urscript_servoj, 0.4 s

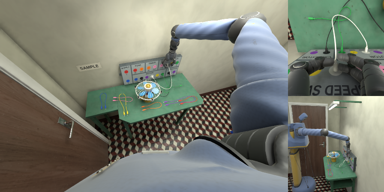R joints 97 41 -118 67 -65 11 30, 953 -473 200, 10 0 -100, 1 100 0, 8, tips 0 -16 158, 15 12 159, -15 15 159. Torso joints 863. Base. Head -12 53. Camera 132 -24 851, 59 -13 -80, -22 -98 0
servoj([1.7011, 0.7117, -2.0592, 1.1772, -1.1412, 0.1920, 0.5161])
rq_move(242)
set_thumb([0.000, -0.016, 0.158])
set_index([0.015, 0.012, 0.159])
set_middle([-0.015, 0.015, 0.159])
set_torso([0.863])
set_base([0.000, 0.000, 0.0000])
set_head([-0.2177, 0.9177])

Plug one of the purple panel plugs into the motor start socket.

servoj([1.7008, 0.7107, -2.0600, 1.1735, -1.1421, 0.1941, 0.5136])
rq_move(220)
set_thumb([0.000, -0.023, 0.159])
set_index([0.015, 0.021, 0.160])
set_middle([-0.015, 0.021, 0.160])
set_base([0.000, 0.000, 0.0005])
